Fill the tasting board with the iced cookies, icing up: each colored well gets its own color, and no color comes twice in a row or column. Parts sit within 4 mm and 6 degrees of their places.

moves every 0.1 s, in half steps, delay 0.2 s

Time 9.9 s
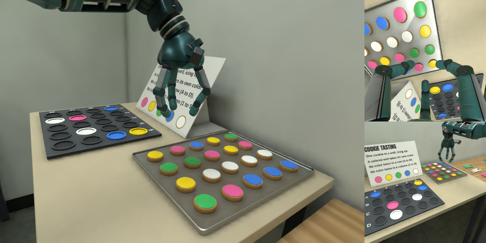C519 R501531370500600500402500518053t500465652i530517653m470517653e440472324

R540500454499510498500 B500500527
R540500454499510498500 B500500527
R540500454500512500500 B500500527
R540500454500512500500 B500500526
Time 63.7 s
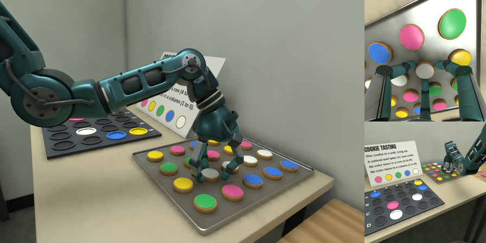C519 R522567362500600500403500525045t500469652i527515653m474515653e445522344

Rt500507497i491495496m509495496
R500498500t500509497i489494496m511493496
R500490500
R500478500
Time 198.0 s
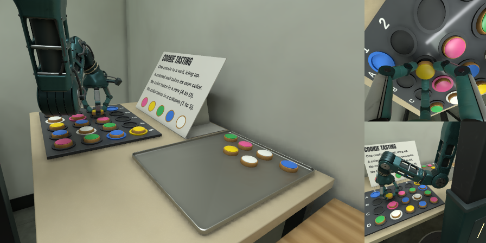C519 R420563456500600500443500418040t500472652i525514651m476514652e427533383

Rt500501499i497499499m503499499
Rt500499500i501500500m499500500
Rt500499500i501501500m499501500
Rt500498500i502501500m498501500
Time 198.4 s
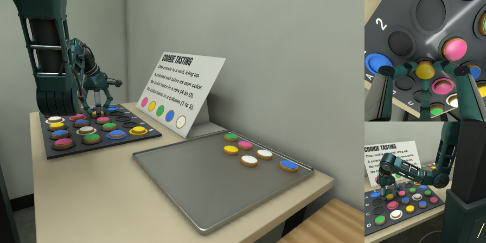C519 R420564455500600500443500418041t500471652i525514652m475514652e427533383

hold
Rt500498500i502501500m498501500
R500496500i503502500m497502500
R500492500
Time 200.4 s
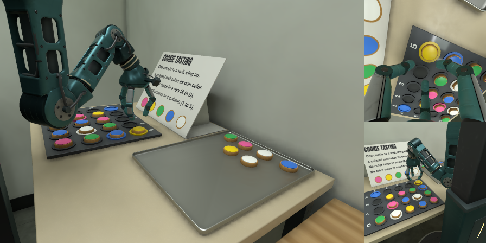C519 R466554425499600500410499457053t500465653i530517652m470517653e430534367

R590500427499538498500
R590502427498536497500
R591504425498534497500
R594504426499532498500
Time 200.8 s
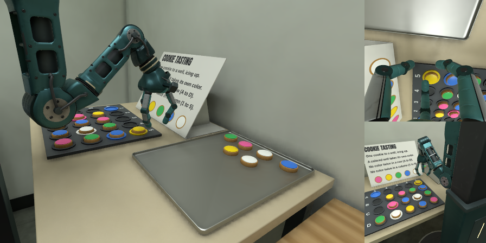C519 R487554408499600501401499487053t500465653i530517652m470517653e430534370

R596504432499528498500
R601504441499524498500
R607504459498514497500
R613504480
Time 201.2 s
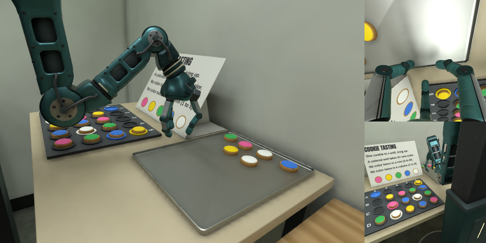C519 R505555394499600501400499508053t500465653i530517652m470517653e440533374

R609506518499492498500
R597506552499482498500
R583508580499474498500
R573508593500472497500
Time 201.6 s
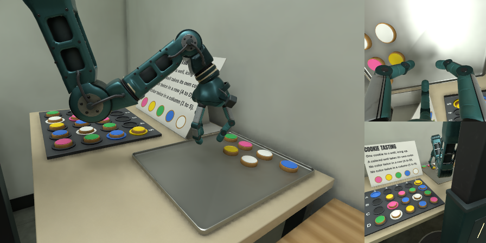C519 R527556392499600500400499509053t500465653i530517653m470517653e457529378

R560510592502472499500
R549510584502476499500
R538510569500480497500
R530510555500484497500
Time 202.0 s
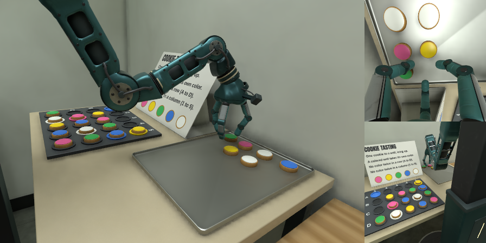C519 R541558409499600499400499490053t500465653i530517652m470517653e468524386

R519510538502490499500
R511510522502494499500
R503506510
hold
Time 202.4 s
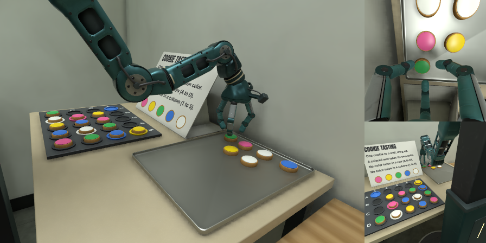C519 R546560419499600499402499481053t500465653i530517652m470517653e472521389

hold
hold
hold
R500516503
R498530504
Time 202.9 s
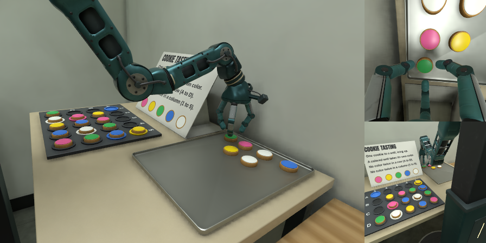C519 R546560420500600500402500480053t500465653i530517652m470517653e472521390

R498532504
R501524502t500504500i498499500m503498500
R500514500t500506500i496497500m505497500
Rt500506500
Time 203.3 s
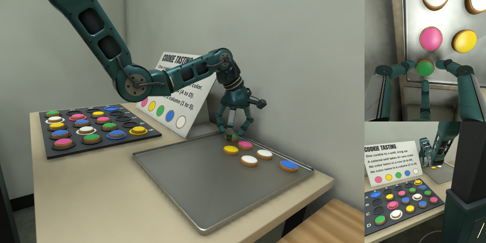C519 R546565421500600500402500480052t500465653i530517652m470517653e471521389

Rt500501500i499499500m501499500
R500500500t500505498i495497498m505497498
Rt500508497i490494496m510494496
Rt500509497i488493496m512493496
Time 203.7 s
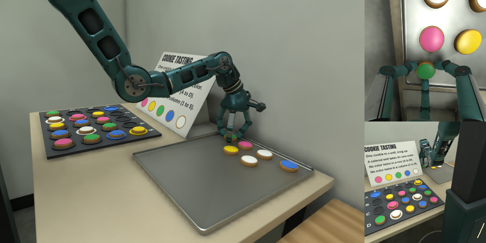C519 R546567421500600500402500480041t500472652i526515652m475514652e470521389

R500490500i489494496
R500478500m510494496
R500466500
R500466500
R500476500
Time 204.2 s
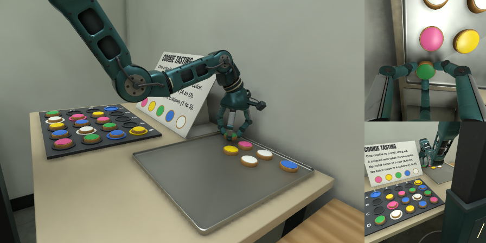C519 R546564421500600500402500480040t500472652i525514652m476514652e471521390

hold
hold
hold
R494494489500502500500
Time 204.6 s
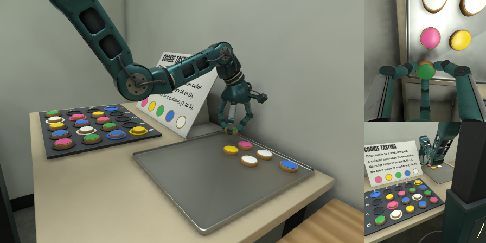C519 R546560421500600500402500480040t500472652i525514652m476514652e472521390

R485488477500506500500
R468484459500512500500
R455486441500516500500
R443486425500522500500
R433488415501526502500
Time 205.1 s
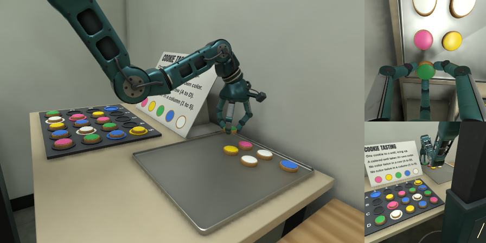C519 R542558415500600500401500486040t500472652i525514652m476514652e467524386

R422490414500526503500
R417492420498526501500
R406494439498522501500
R397494460498514501500
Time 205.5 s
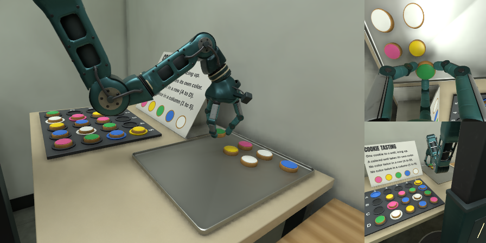C519 R528555398500600501400500503040t500472652i525514652m476514652e454530378

R391496495498502501500
R392496527500492503500
R399496552500480503500
R407498569500472503500
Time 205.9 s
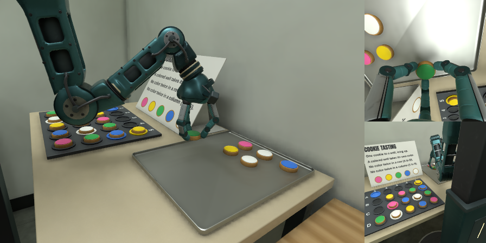C519 R510554391501600500401501511040t500472652i525514652m476514652e440533374

R412500579498466501500
R415500583500462503500
R418500587501460502500
R419500589501460502500
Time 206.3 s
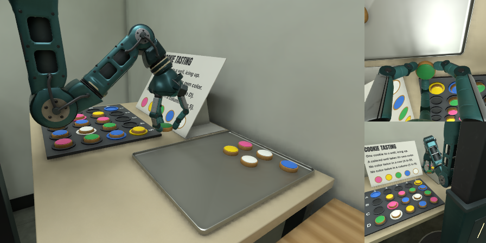C519 R488553406501600499400501491040t500472652i525514652m476514652e429534368

R422502589501460502500
R422502592502460503500
R423504594501462502500
R423504594501466502500
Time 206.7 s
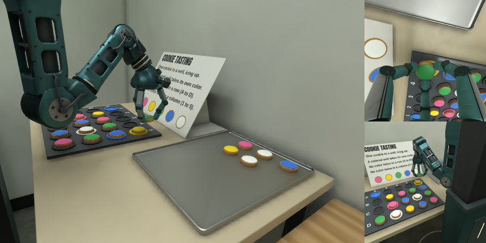C519 R472553423501600499407501464040t500472652i525514652m476514652e431534369

R423506594501468502500
R423508594501470502500
R423510594501474502500
R425514593501478502500
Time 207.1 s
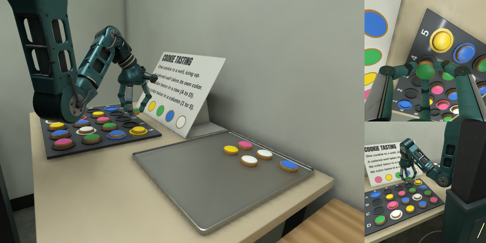C519 R456554441501600500418500443040t500472652i525514652m476514652e432533379

R431516585501482502500
R441518575501486502500
R454522558501490502500
R464524542501492502500
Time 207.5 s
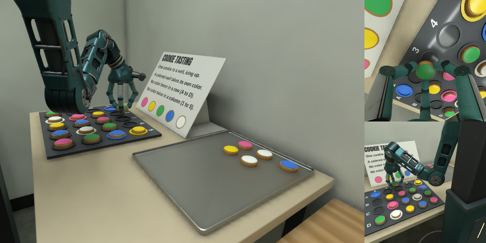C519 R443557457501600499426500433040t500472652i525514652m476514652e431532388

R479522526
R490516513
hold
R500504500
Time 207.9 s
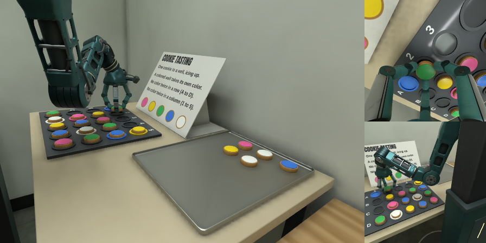C519 R436562466500600499430500429040t500472652i525514652m476514652e429530394

hold
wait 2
R502502499
R500504497
R500506497
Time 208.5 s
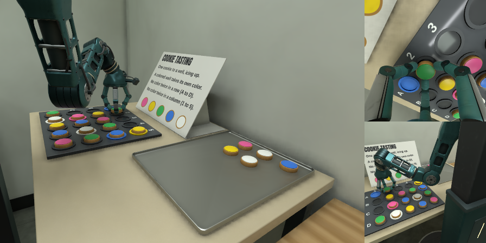C519 R435562467500600500430500429040t500472652i525514652m476514652e429530393

R500508500t500506498i492495497m508496497
R500506500t500502499i497498499m503498499
Rt500499500i501500500m499500500
Rt500499500i501501500m499501500
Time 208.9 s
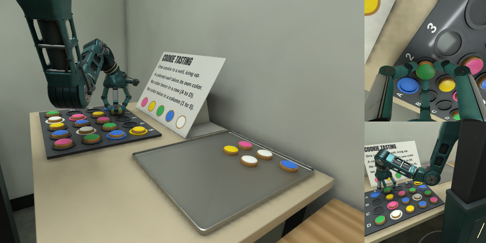C519 R435564466500600500430500429040t500472652i525514652m476514652e429531393

Rt500498500i501501500m498501500
Rt500498500i502501500m498501500
Rt500498500m498501500
Ri501500500m498501500
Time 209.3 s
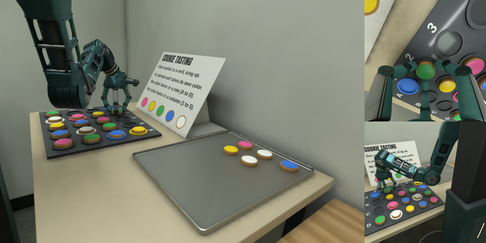C519 R435564466500600500430500429045t500470652i527516652m474515652e429531393

Rt500498500i501501500m497502500
R500496500m496502500
R500492500t500498500
R500484500m499501500
R503476498t500499500i501501500
R513470485500502500500t500499500
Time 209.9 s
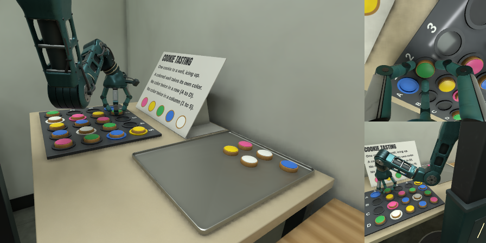C519 R435563466500600500430500429051t500467652i529517652m470518652e429530393

R529470468500506500500
R547476446500512500500
R564480429500516500500
R574486419500520500500
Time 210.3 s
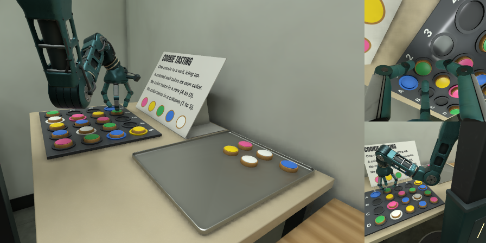C519 R439557462500600500428500431053t500466652i530517652m470518652e430531391

R577490416500522500500
R576494415499524498500
R574494416499524498500
R575496417497526500500
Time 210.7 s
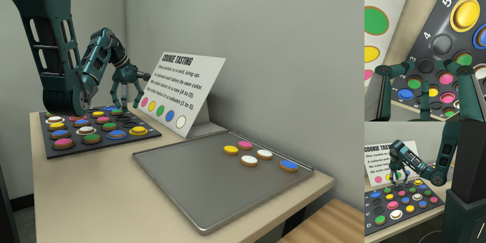C519 R454554446499600501419500442053t500466652i530517652m470518652e432533379

R577498416497526500500
R578500418499528498500
R578502418499528498500
R579502419499528498500
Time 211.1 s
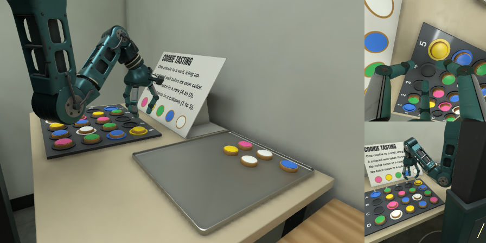C519 R470554428499600500409499458053t500466652i530517652m470518652e431534371

R581502418499528498500
R582502423499528498500
R585504423499528498500
R588506428499528498500
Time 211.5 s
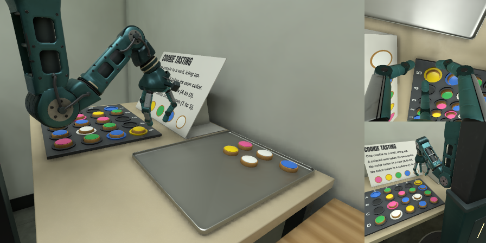C519 R486554412499600501403499477053t500465652i530517652m470518652e431534370

R592506432499526498500
R599506445499522498500
R606508457499518498500
R612508475499514498500
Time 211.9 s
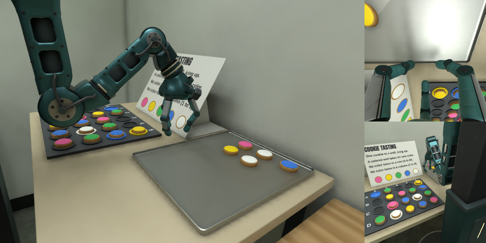C519 R504555397499600501400499495053t500466652i530517652m470518652e438533373

R612510492498512497500
R605510506498508497500
R591512514499506498500
R574510514
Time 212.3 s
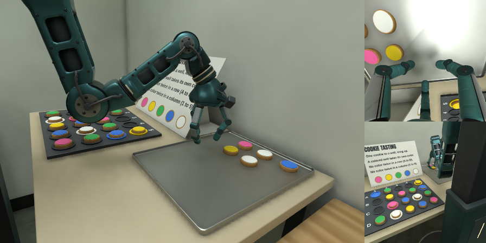C519 R526557393499600500400499505053t500465652i530517652m470518652e455530377

R557512515499502498500
R538512511500502497500
R520510507
R508506501
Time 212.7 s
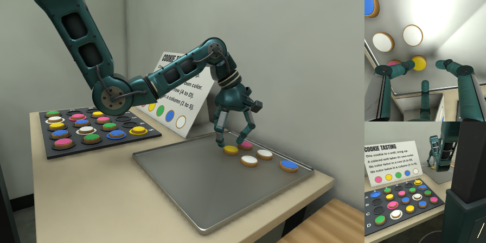C519 R540559396499600500400499508053t500465652i530517652m470518652e464526380

hold
hold
hold
hold
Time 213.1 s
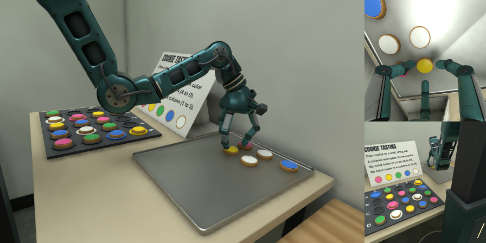C519 R541560396500600500400500508053t500465652i530517652m470518652e465526380

R500516503
R501528502
R501532502
R500522500t500502500i498499500m501499500
R500514500t500504500i496498500m503498500
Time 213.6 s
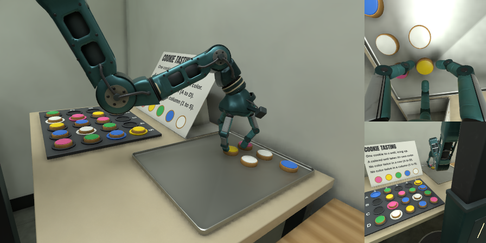C519 R542564396500600500400500508053t500465652i530517652m470518652e464527380

Rt500504500
Rt500504500i496498500m503498500
Rt500503500m503498500
Rt500499500i499500500m501500500
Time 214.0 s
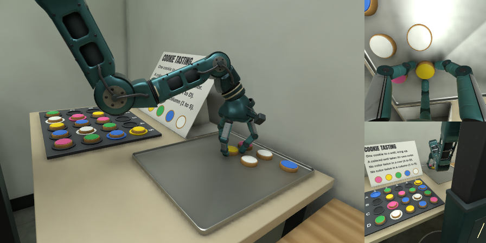C519 R542567396500600500400500508046t500469652i527515652m472516652e463527380

R500498500t500503499i496498498m503498499
R500490500t500506498i492495497m507496498
R500478500t500509497i489494496m510494496
R501468502
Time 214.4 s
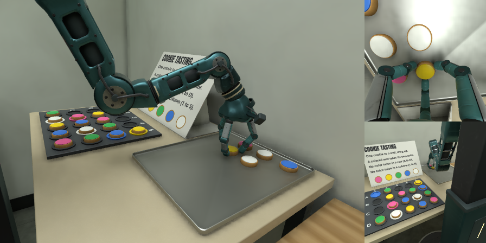C519 R542566396500600500400500508042t500471652i525514652m474515652e463527380

R500466500
R498478501m508495497
R500490500
hold
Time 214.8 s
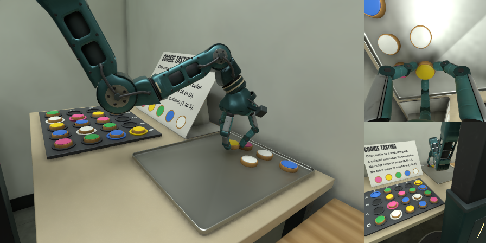C519 R542560396501600500400500508040t500472652i524514652m475514651e465526380

hold
R488494497
R474488495498498501500
R450486490498496501500
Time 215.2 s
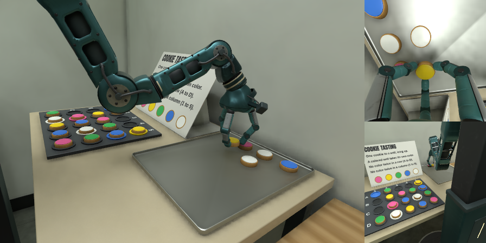C519 R542560396500600500400500508040t500472652i524514652m475514651e464526380

R429486486500494500500
R406488486500492500500
R394488490501488502500
R388490505500486503500
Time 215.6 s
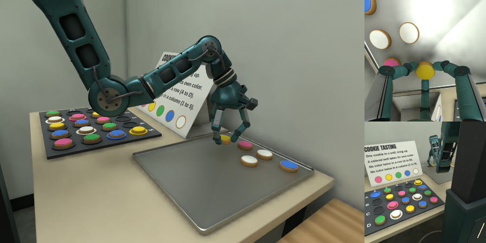C519 R530557394501600500400501505040t500472652i524514652m475514651e454530377

R389492519500484503500
R395494537498480501500
R399494552501476502500
R404494563501472502500
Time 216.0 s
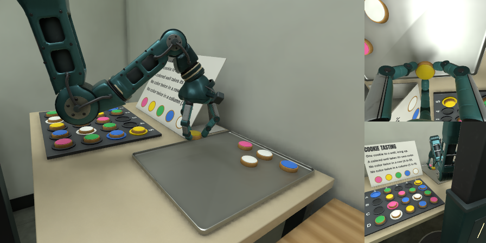C519 R508555395500600500400500495040t500472652i524514652m475514651e437533373

R408496568501470502500
R409498572501468502500
R410498573500468503500
R410498573500468503500
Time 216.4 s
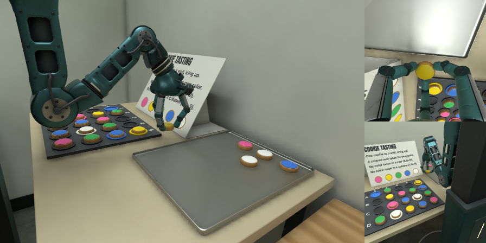C519 R488554408501600500403501475040t500472652i524514652m475514651e429534368

R410498573501466502500
R408500570502466503500
R404500566502466503500
R402500562501466502500
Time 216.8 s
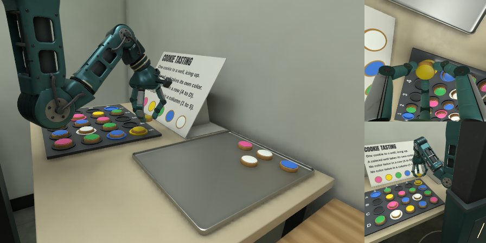C519 R470553422501600499412500453040t500472652i524514652m475514651e429534366

R399500559501466502500
R398502558501466502500
R397504556500466503500
R396504554500468503500
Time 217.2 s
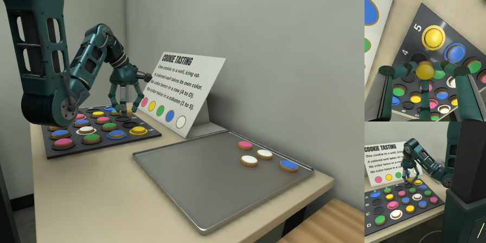C519 R452553433501600500423501436040t500472652i524514652m475514651e431534368

R396504552501470502500
R395506550502472503500
R393508551501472504500
R393510551500472503500
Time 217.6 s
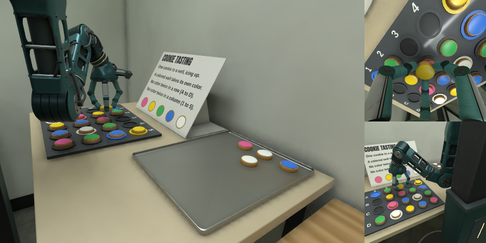C519 R429554444501600500442500419040t500472652i524514652m475514651e429533378

R396512549501474502500
R404516546501478502500
R416518539501482502500
R435520530501486502500
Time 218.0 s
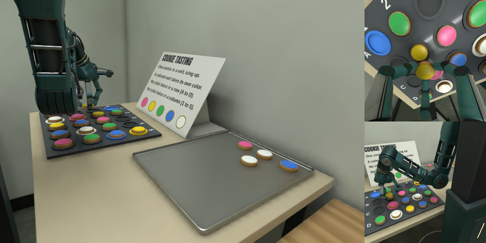C519 R407556454500600500458500409040t500472652i524514652m475514651e423532387

R451522522501490502500
R470522513
R485516507501498502500
R497510502
